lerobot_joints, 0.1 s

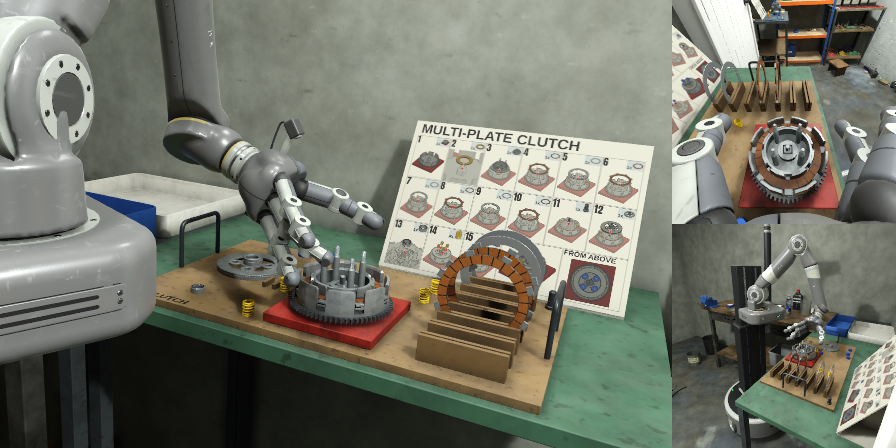R joints -38 37 2 124 -94 87 -129, 495 41 133, 38 -83 -41, -92 -38 -8, 144, tips 0 -85 176, 30 123 159, 0 82 178, -30 119 162. Torso joints 782. Camera -69 -545 360, 66 71 -25, 74 -66 7
{"j1.pos": -37.6, "j2.pos": 36.6, "j3.pos": 1.9, "j4.pos": 124.5, "j5.pos": -93.9, "j6.pos": 86.5, "j7.pos": -129.3, "grip.pos": 94, "thumb_x.pos": 0.0, "thumb_y.pos": -84.7, "thumb_z.pos": 175.9, "index_x.pos": 30.3, "index_y.pos": 122.6, "index_z.pos": 158.6, "middle_x.pos": 0.0, "middle_y.pos": 82.3, "middle_z.pos": 178.4, "ring_x.pos": -30.3, "ring_y.pos": 119.1, "ring_z.pos": 162.0, "t1.pos": 781.7}

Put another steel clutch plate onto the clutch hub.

{"j1.pos": -32.5, "j2.pos": 26.1, "j3.pos": 2.4, "j4.pos": 126.4, "j5.pos": -91.8, "j6.pos": 79.4, "j7.pos": -125.7, "grip.pos": 94, "thumb_x.pos": 0.0, "thumb_y.pos": -84.8, "thumb_z.pos": 175.8, "index_x.pos": 30.3, "index_y.pos": 123.9, "index_z.pos": 157.3, "middle_x.pos": 0.0, "middle_y.pos": 81.4, "middle_z.pos": 178.5, "ring_x.pos": -30.3, "ring_y.pos": 124.1, "ring_z.pos": 158.0, "t1.pos": 781.7}
